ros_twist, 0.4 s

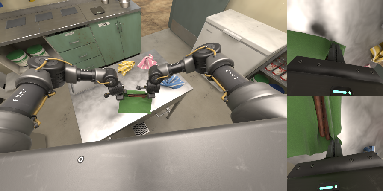R 516 -98 858, 34 3 -94, 94 0 34, 2. L 528 106 858, 34 -2 -94, 94 0 34, 2. Base. Head -7 60. Camera 116 -8 1535, 49 -6 -87, -12 -99 0

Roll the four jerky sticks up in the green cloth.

right_twist: {linear: {x: -0.001, y: 0.002, z: -0.003}, angular: {x: -0.03, y: -0.02, z: -0.02}}
right_gripper: {position: 0.001}
left_twist: {linear: {x: -0.001, y: -0.002, z: -0.003}, angular: {x: 0.04, y: -0.01, z: 0.02}}
left_gripper: {position: 0.000}
cmd_vel: {linear: {x: 0.000, y: 0.000}, angular: {z: 0.000}}
head: {pan: 0.00, tilt: 0.00}
